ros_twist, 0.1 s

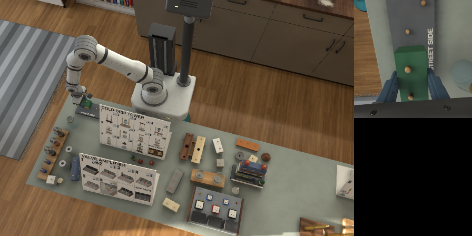R 169 -444 851, 0 0 -100, 100 -1 0, 43. Base. Camera 824 285 2474, -39 -7 -92, -24 97 3

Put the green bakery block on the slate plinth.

twist: {linear: {x: 0.000, y: -0.001, z: -0.082}, angular: {x: 0.00, y: 0.00, z: 0.00}}
gripper: {position: 0.034}
cmd_vel: {linear: {x: 0.000, y: 0.000}, angular: {z: 0.00}}
